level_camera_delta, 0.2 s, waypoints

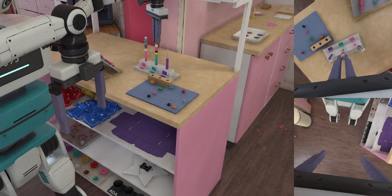R -174 430 613, 0 100 0, 55 0 84, 128. L 43 484 1345, 0 100 0, -50 0 87, 13. Base. Camera 665, -1 52 85, 100 1 0

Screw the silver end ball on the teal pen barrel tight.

L500500500500500500515 B500500500
